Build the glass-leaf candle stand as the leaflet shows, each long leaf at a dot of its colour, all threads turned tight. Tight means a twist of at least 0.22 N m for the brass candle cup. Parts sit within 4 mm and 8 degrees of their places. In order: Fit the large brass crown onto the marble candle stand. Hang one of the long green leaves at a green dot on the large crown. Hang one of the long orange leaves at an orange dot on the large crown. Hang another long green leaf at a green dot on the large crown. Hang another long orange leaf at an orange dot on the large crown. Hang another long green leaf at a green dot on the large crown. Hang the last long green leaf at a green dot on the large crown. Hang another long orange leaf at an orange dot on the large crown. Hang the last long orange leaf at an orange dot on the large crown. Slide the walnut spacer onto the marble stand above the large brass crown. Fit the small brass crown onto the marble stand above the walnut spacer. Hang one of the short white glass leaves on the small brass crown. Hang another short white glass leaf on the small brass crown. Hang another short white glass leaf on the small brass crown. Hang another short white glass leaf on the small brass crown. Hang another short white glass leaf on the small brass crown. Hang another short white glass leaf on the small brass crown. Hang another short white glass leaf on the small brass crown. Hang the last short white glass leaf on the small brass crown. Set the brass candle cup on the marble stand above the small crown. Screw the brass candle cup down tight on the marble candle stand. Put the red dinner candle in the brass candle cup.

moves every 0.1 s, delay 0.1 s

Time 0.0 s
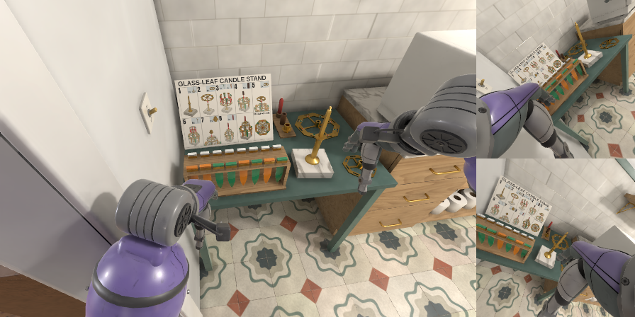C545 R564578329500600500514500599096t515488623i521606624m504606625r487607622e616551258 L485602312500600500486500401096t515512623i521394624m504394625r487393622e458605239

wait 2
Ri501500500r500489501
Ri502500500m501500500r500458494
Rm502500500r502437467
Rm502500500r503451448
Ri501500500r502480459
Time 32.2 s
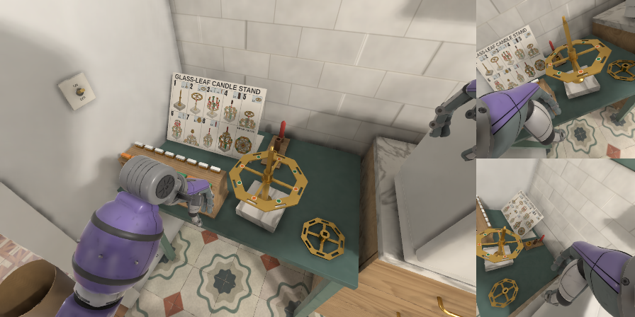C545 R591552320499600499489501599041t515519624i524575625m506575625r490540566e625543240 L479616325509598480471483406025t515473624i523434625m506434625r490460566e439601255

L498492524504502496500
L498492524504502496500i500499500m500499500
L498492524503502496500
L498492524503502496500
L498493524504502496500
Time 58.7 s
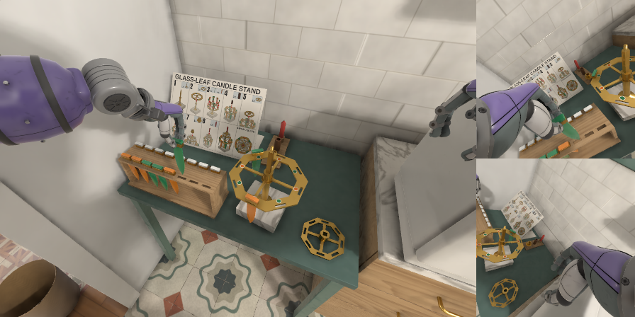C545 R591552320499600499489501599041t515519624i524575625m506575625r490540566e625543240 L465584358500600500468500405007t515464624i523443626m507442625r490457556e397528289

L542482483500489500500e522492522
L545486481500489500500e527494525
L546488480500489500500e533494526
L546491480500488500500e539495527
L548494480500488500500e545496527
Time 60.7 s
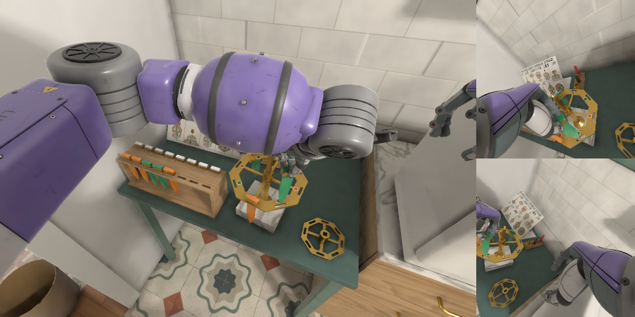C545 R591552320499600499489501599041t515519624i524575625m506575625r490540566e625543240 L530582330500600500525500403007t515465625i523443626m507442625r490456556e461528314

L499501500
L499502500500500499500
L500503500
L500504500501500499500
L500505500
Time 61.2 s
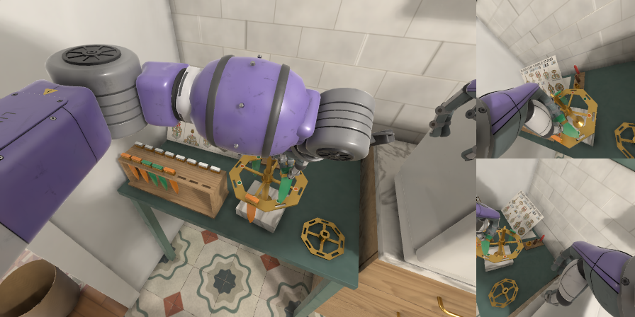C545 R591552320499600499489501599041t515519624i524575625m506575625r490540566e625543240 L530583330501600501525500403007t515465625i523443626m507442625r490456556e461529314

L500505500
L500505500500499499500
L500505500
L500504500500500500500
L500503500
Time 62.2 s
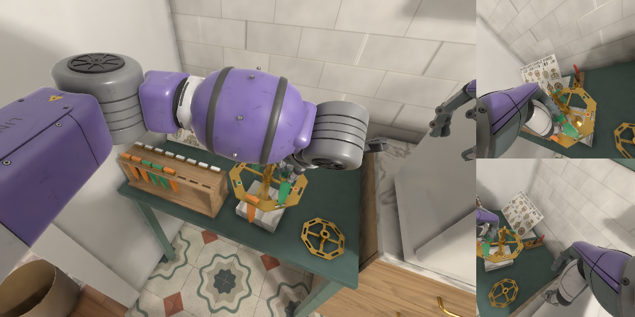C545 R591552320499600499489501599041t515519624i524575625m506575625r490540566e625543240 L530586330502600501526500403007t516465625i524443626m507442625r490456556e461531314

L500503500
L500507499
L500515499
L500523500
L500530500e502514498
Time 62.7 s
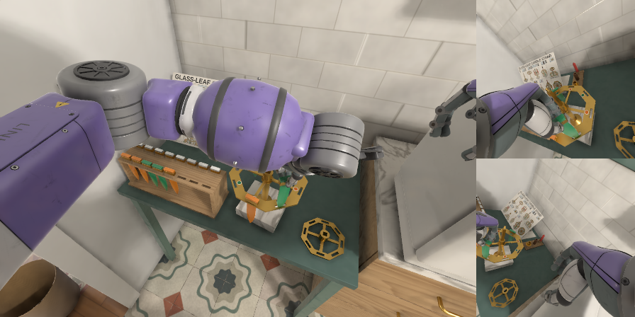C545 R591552320499600499489501599041t515519624i524575625m506575625r490540566e625543240 L530593330502600501526500403007t516465625i524443626m507442625r490456556e461535314

L500534500e503515498
L500536500
L500533500
L500527500
L500519500
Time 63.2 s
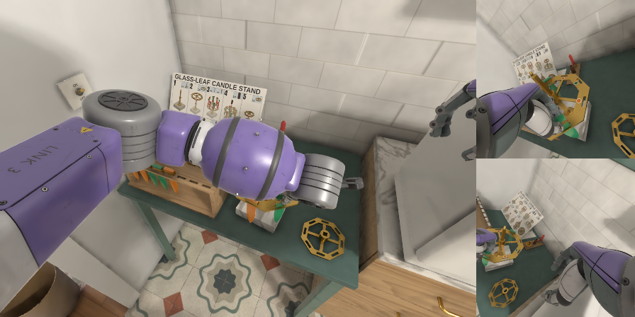C545 R591552320499600499489501599041t515519624i524575625m506575625r490540566e625543240 L530610330502600501526500403007t516465625i524443626m507442625r490456556e462544312

L500511500
L500505500
L500502500
hold
hold
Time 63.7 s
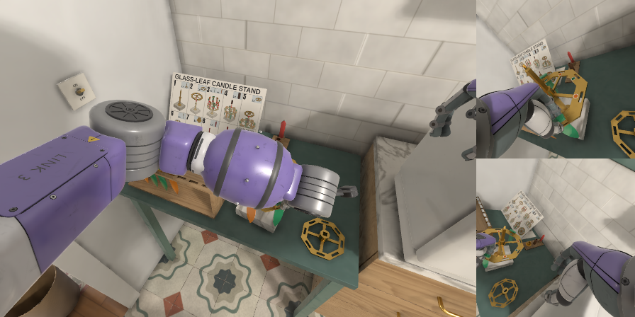C545 R591552320499600499489501599041t515519624i524575625m506575625r490540566e625543240 L530614330502600501526500403007t516465625i524443626m507442625r490456556e463546312

hold
L500500500t501492498i500504499m500503499
L500501500t500501500i500501500m500501500
Li500499500m500499500
Lt500501500i499498500m500498500
Lt500501500i499497500m500497500
L500500500t500502500i500497500m500497500
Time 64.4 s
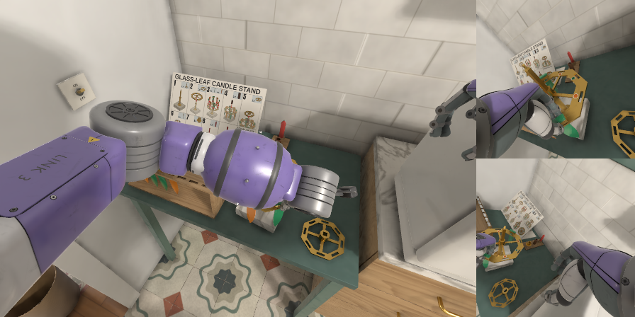C545 R591552320499600499489501599041t515519624i524575625m506575625r490540566e625543240 L530614330502600501526500403012t515467625i523440626m507440626r490456556e463546311

L500496500t500507499i500492499m500493499r500502504
L500491500t500507499m500492499r500503506
L498484501m500495500r500503507e497488503
L494479503500501500500r500501505e492484504
L486480506500503499500r500500504e480485504
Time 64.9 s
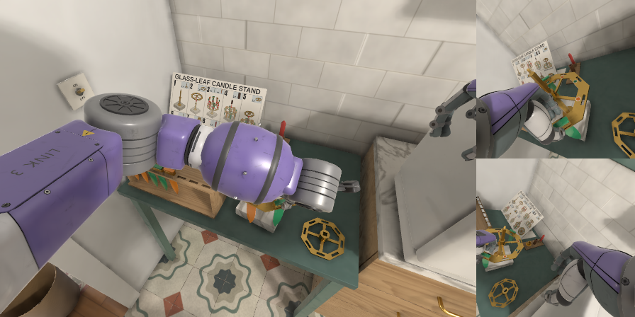C545 R591552320499600499489500599041t515519624i524575625m506575625r490540566e625543240 L529608331502600501525501403027t515474624i523432625m507432625r490460563e461542313

L476484510500505498500e467487503
L465491515500508497500e454489501
L458497519499510497500e444491496
L453502520499511497500e440493491
L453502520500510496500e441492485
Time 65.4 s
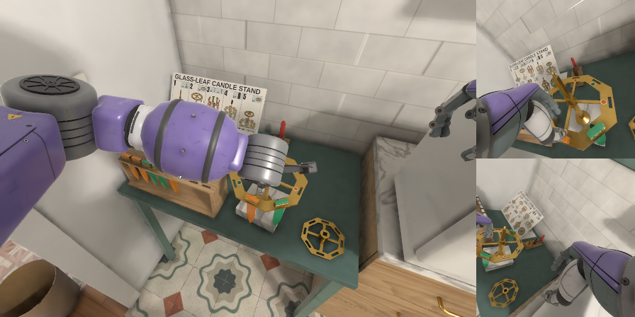C545 R591552320499600499489501599041t515519624i524575625m506575625r490540566e625543240 L507604340508600500508499400028t515474624i523432625m507432625r490460566e435536311

L452503520500510496500e444494481
L452502521500511496500e447493477
L453504520499511497500e454495475
L453502521499510496500e459494474
L453503520499510496500e465493475
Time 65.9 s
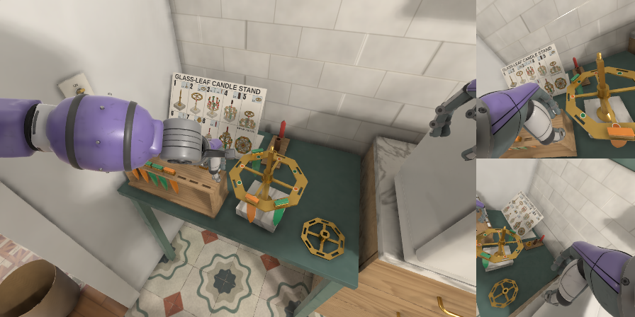C545 R591552320499600500489500599041t515519624i524575625m506575625r490540566e625543240 L484605350514599497490498401028t515474624i523432625m507432625r490460566e408532299

L453504520500511497500e472494477
L454503521500511496500e478493480
L453505520499510496500e484492485
L456505519499510497500e490495490
L459505518500510497500e494500494
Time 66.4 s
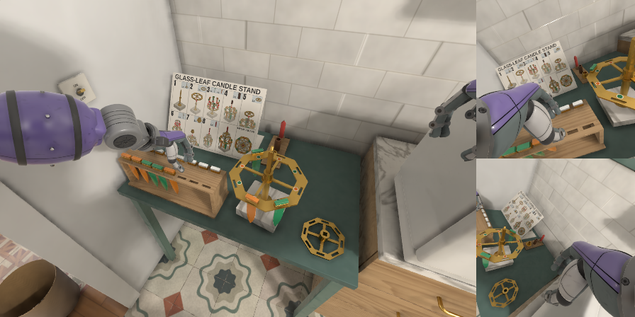C545 R591552320499600500489500599041t515519624i524575625m506575625r490540566e625543240 L456607362520598492468499405028t515474624i523432625m507432625r490460566e397529289

L466510515501508497500
L475517511500506498500
L486521507
L494526503500502500500
L498523501
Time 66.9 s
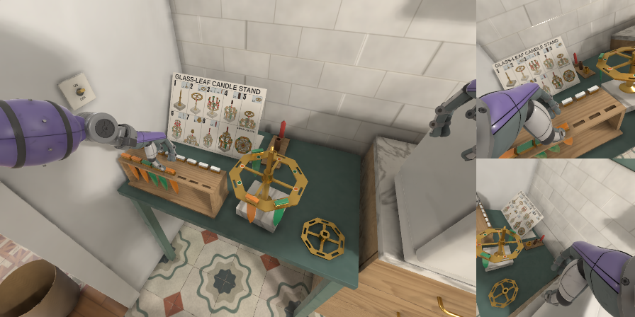C545 R591552320499600499489501599041t515519624i524575625m506575625r490540566e625543240 L447617366522597491461500408028t515474624i523432625m507432625r490460566e398536289

L500518500
L500511500
L500506499
L500502500
hold
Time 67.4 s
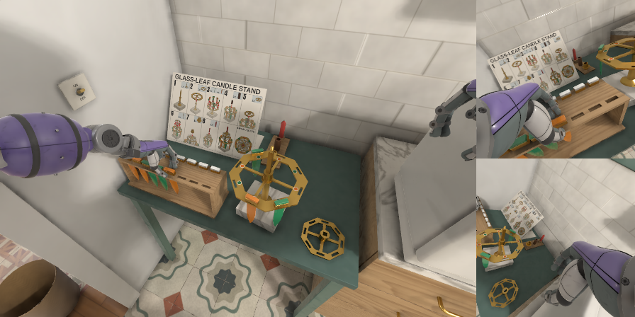C545 R591552320499600499489501599041t515519624i524575625m506575625r490540566e625543240 L447622366522597491461500408028t515474624i523432625m507432625r490460566e399539290

hold
L500502500t500498500i500502500m500503500
L500503500500500499500t500496500i500504500m500505500
Lt500496500i500504500m500505500
Lt500496500i500505500m500505500
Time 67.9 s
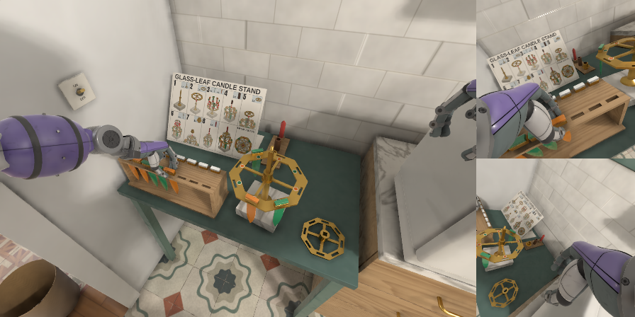C545 R591552320499600499489501599041t515519624i524575625m506575625r490540566e625543240 L447623366523597491461500408020t515471624i523436625m507436625r490460566e399540290

Lt500497500i500505500m500505500
Lt500497500i500505500m500505500
Lt500497500i500505500m500505500
Lt500496500i500505500m499505500
Lt500499500i500505500m499505500
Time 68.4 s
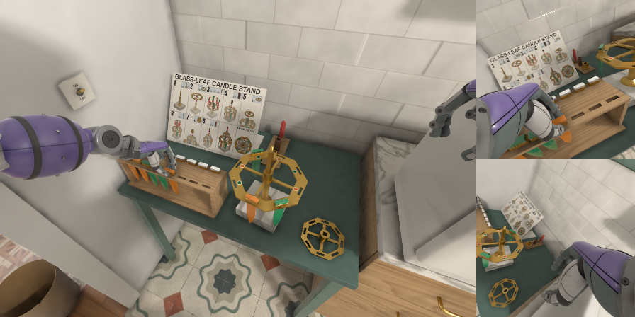C545 R591552320499600499489501599041t515519624i524575625m506575625r490540566e625543240 L447623366523597491461501408010t515468624i523442626m507443626r490460566e399540290

L500501500t500497499i500501499m500502499
Lt500491497i499503498m500503498r500500498
Lt501485495i499505497m500505496r500500497
Li499506498m499506497
L500500500i499507498r500500497
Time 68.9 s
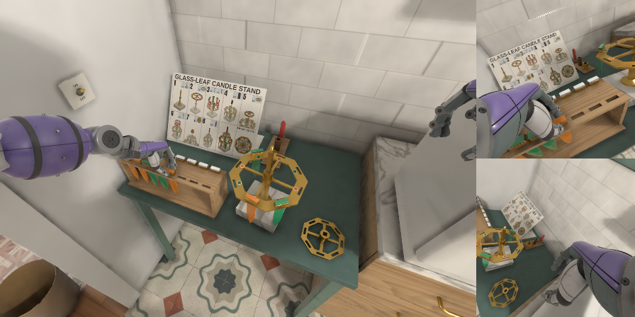C545 R591552320499600499489501599041t515519624i524575625m506575625r490540566e625543240 L447623366523597491461500408008t515466624i524443625m507444625r490460563e399540290

L500497500r500500497
L500492500t501491498i499505499m500504499
L500482501r500499497
L500472500m500505498e494482497
L500462500r500499497
